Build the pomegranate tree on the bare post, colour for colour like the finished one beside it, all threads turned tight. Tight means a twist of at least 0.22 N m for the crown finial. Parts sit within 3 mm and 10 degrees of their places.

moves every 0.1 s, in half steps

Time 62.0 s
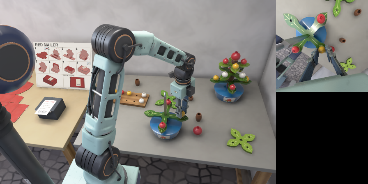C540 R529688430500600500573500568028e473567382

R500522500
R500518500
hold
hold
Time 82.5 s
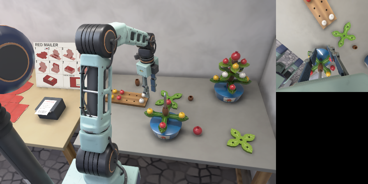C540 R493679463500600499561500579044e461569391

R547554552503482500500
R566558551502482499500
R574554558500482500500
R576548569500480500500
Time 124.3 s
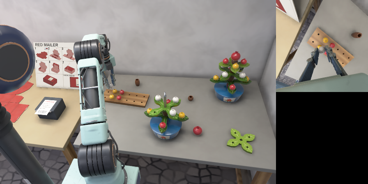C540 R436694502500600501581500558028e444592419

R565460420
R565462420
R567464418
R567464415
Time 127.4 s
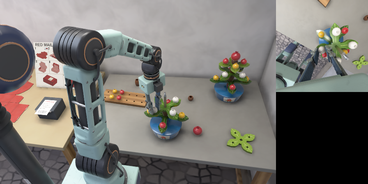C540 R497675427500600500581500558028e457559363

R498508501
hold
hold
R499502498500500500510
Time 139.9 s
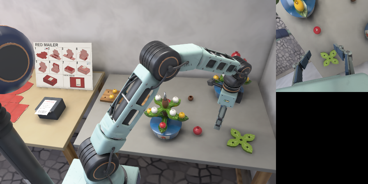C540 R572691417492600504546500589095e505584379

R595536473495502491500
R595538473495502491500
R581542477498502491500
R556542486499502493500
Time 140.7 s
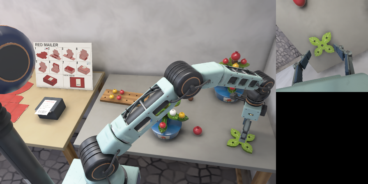C540 R596705410500600500548500588095e520601381

hold
hold
hold
hold
R501520502
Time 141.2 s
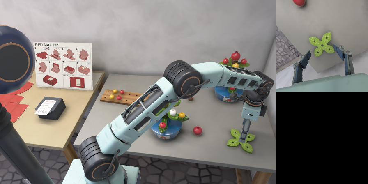C540 R596705410500600500548500588095e520601381

R501544502
R501562502
R501562502500498500500
R500548500
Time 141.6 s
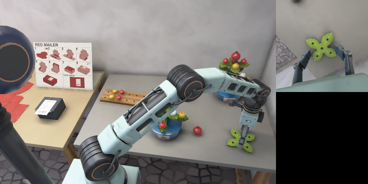C540 R596717411500600500547500588095e523607382

R500528500
R500510500
hold
hold
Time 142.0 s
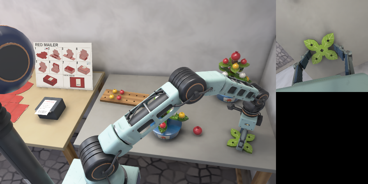C540 R596720411500600500547500588095e524608382

R500500500500500500475
hold
hold
hold
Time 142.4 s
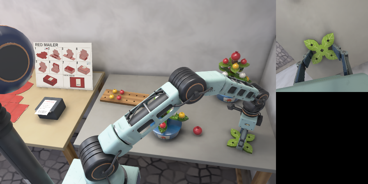C540 R596720410500600500547500588081e524608382

hold
hold
R500498500
R498480501
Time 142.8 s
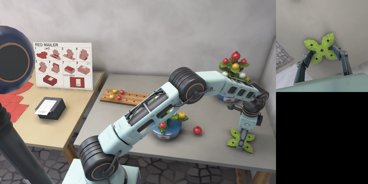C540 R596720410500600500547500588080e524608382

R497456503500502500500e484476506
R484426509500504500500
R469408519500506500500
R452404531500510500500
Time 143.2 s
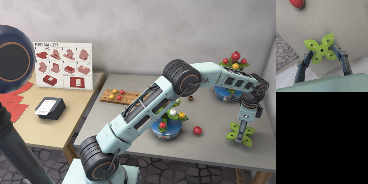C540 R594709412500600501549499587079e518599383

R439412537498514501500
R430422542498516501500
R426426546498516501500
R424434547501516502500
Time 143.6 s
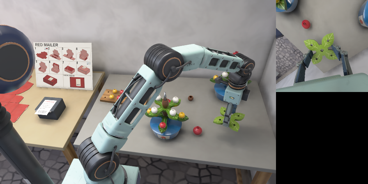C540 R579689421501600500559500581079e505586385

R420438551501516502500
R419440550498516501500
R417440551498516501500
R417442548501516502500
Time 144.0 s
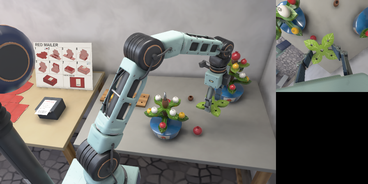C540 R561675432501600499568500573079e491577386

R416442544501516502500
R413440541501514502500
R414442538501514502500
R408440532500516503500
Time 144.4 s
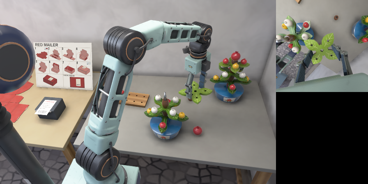C540 R543663441501600501576499565079e479570383

R408442525498516501500
R404442514500516500500
R403444505501516502500
R404452496500514503500
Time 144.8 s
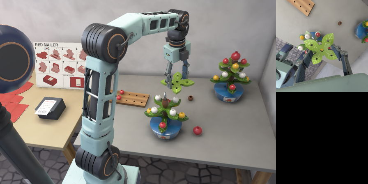C540 R522650445501600501584499555079e467564376

R410466491500510503500
R428492491498508501500
R454514492
R477522498
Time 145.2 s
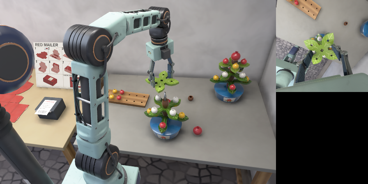C540 R507648443501600500587500549079e460561369

R492518499
R499510498501500502500
hold
hold
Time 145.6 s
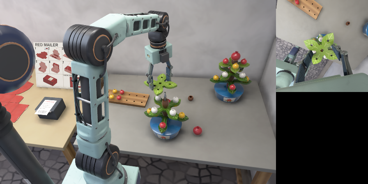C540 R506650443500600500587500549079e460561369

hold
hold
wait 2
R508502488
R516506473500502497500
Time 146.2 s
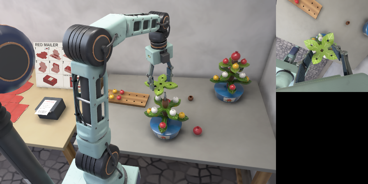C540 R507651441500600500587500549079e460560369

R521510463
R520512465
R512518477
R503520492
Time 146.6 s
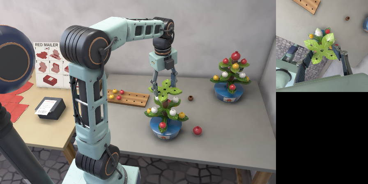C540 R510654435501600500587499549079e460560365

R500520500
R500514500
R500508500
hold
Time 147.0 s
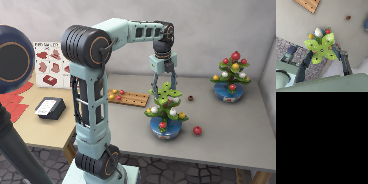C540 R510657435501600500587499549079e460560366

hold
hold
R500506500
R500516500
R500522500
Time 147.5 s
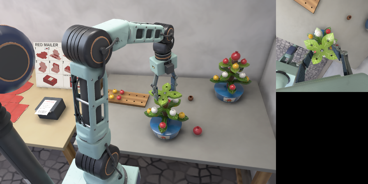C540 R510659435501600500587499549079e460560367

R500524500
R500526500
R500528500
R500524500
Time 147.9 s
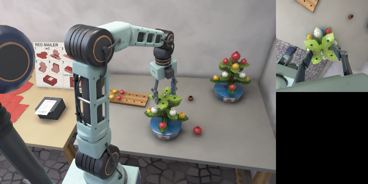C540 R510665435501600500587499549079e461561369

R500516500
hold
R500504500
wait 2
R500504500500500500512
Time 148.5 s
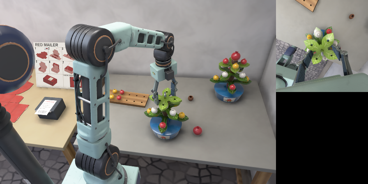C540 R510666435501600500587499549079e462561369

hold
hold
hold
R500488500
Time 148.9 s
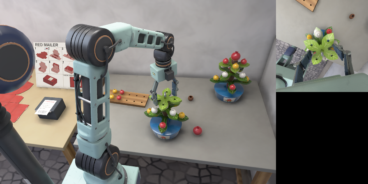C540 R510667435501600500587499549092e462561369

R500468500
R495456504
R488454510500502500500
R468466525503510500500
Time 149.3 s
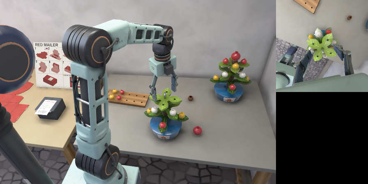C540 R509659436501600500588499548092e460560367

R444484546504520502500
R431500557504528502500
R429512559505532503500
R434518555508536503500
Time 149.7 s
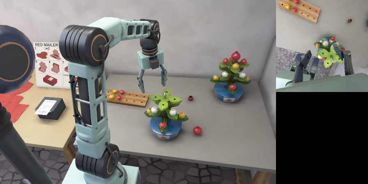C540 R496658447500600503595499531092e458560369

R435520554508538503500
R434520555508538503500
R435522554508536501500
R437524552508538501460
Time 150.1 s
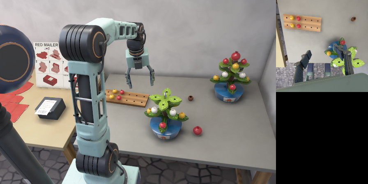C540 R482662458501600509600499503092e456561373

R437526552508538501460
R437526552508536501460
R437528552508536501460
R437528552508538501467
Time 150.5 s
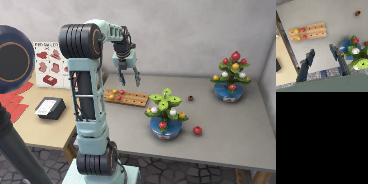C540 R469667468504599513598499478063e453563380

R440528552509538498500
R438530551509536498500e462518541
R438534551509538498500
R441536548509538498500
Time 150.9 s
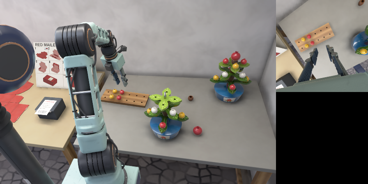C540 R454675481511598516586499448037e445568390

R444538549507536496500
R443542547507536496500
R444546546507538496500
R446552544507538496500
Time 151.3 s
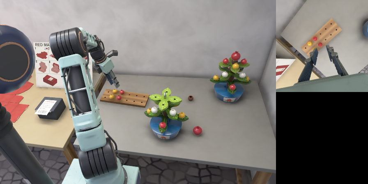C540 R442684491519597516568499427037e435576401

R450560543505536496500
R459566535505532496500
R472566522505522496500
R484552512504512499500
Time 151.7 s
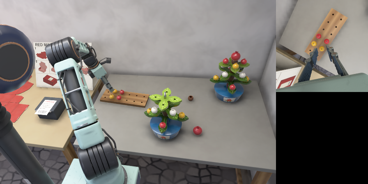C540 R433698498526596514549499413037e424588412

R494532505503506500500
R501516502
R500506500
hold
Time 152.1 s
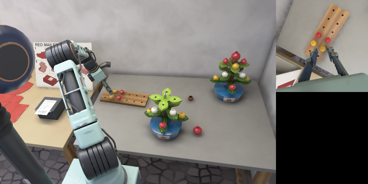C540 R432703499526595514547500412037e422591413

R500500500
hold
hold
R500516500
R498532501
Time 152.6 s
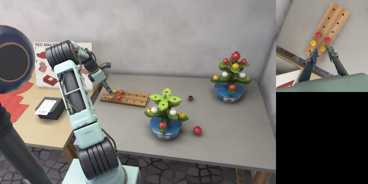C540 R432705499526595514547500412037e422591414

R500546500
R501544502
R500534500
R498520501
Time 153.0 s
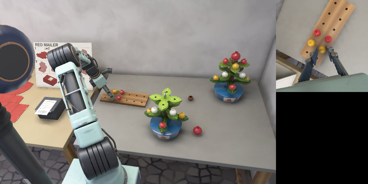C540 R432713499526595514547500412037e421596417

hold
R500502500
R500500500500500500483
hold
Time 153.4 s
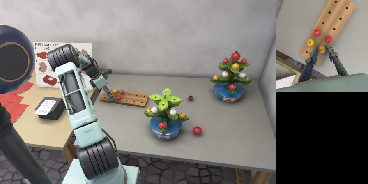C540 R432714499526595514547500412037e421596417

hold
hold
hold
hold
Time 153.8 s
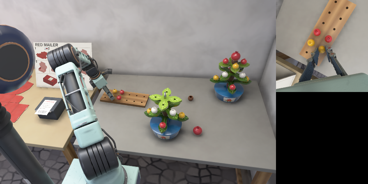C540 R432714499526595514547500412028e421596417

R500496500500500500492
R500482500
R502466499
R508448491500502500500
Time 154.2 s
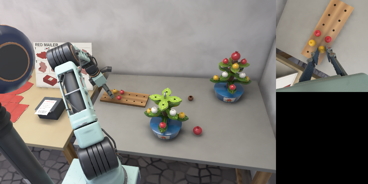C540 R433709499526595514547500412028e421594416

R514434480500506500500
R527428458500518500500
R537432442498528501500
R541442435497534500500
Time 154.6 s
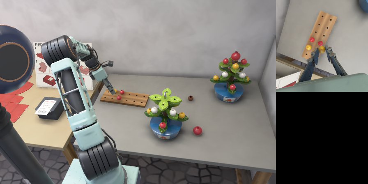C540 R439694489527596511533501406028e424584407

R544450435497536500500
R546456434499538498500
R546458431500538500500
R545460429498538501500
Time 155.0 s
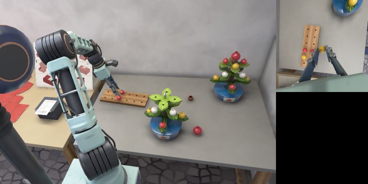C540 R449684475529596503506501400028e427575397

R546462431497538500500
R547462432497538500500
R546464434499536498500
R549464431499538498500
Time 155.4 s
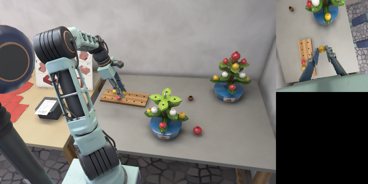C540 R459676460529596494478501402028e432568387

R549464434497536500500
R551462434498536501500
R554462437500536500500
R555462439499538498500
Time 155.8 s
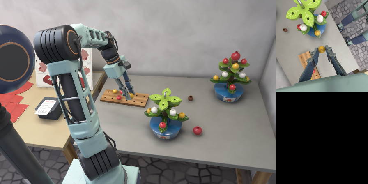C540 R469669448526596488456501410028e439563377

R558462442497538500500
R562462446497536500500
R566462448499538498500
R567464455499538498500
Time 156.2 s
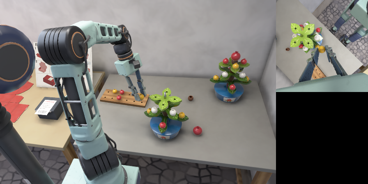C540 R484659434521596480429500429028e445560370

R572464461500536500500
R579466466500534500500
R583470468499532498500
R574482475499524498500
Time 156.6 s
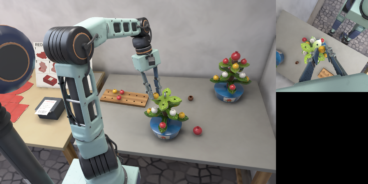C540 R498653428515596476416500446028e448560370

R557496483499514498500
R532508488499506498500
R512512495
R503510500
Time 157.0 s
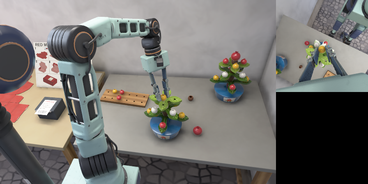C540 R506654425514596474412500452028e449561373

hold
hold
R499500498500502500500
hold
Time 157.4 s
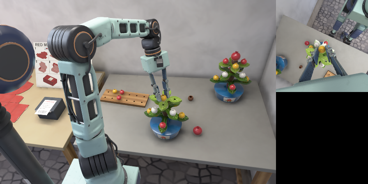C540 R507654425514595474412500453028e449561374

hold
hold
R500514503
R500528503
R498530501
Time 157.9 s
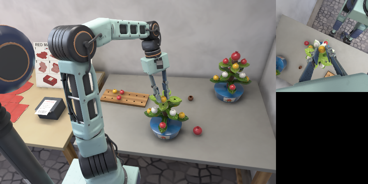C540 R506656425514595474412500453028e449562375

R498526501
R500520500
R500516500
hold
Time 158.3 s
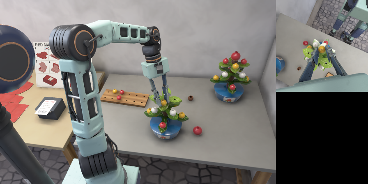C540 R506662425514595474412500453028e449562377

hold
R500502500
hold
hold
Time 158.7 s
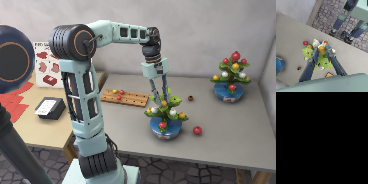C540 R506662425514595474412500453028e449562377

R500502500500500500510
R500502500500500500509
hold
hold
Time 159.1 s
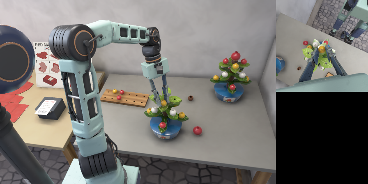C540 R506662425514595474412500453028e448562377

hold
hold
hold
hold
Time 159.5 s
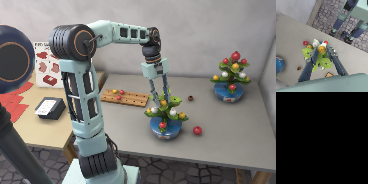C540 R506662425514595474412500453037e448562377

R500490500
R500470500
R500450503500498500500
R498432513501494502500
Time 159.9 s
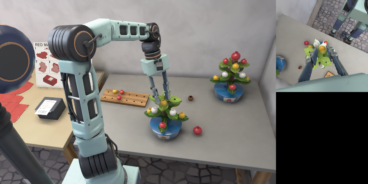C540 R506656426514596474412500452037e449561375

R494432529501490502500
R486454551501486502500
R479486574503482503500
R477518589505476503500
